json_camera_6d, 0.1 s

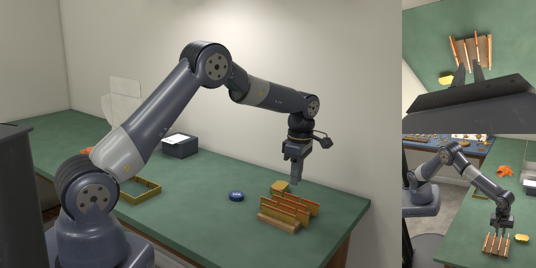R 280 132 1053, 0 95 32, -55 27 -79, 20. Base. Camera 1412, 0 -95 -32
{"arm": {"position": [0.280, 0.132, 1.053], "rotation": [0.833, 0.178, -0.524, -0.553, 0.266, -0.790], "gripper": 0.020}, "base": [0.000, 0.000, 0.000]}

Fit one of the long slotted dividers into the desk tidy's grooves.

{"arm": {"position": [0.291, 0.146, 1.091], "rotation": [0.776, 0.205, -0.596, -0.631, 0.254, -0.733], "gripper": 0.020}, "base": [0.000, 0.000, 0.000]}
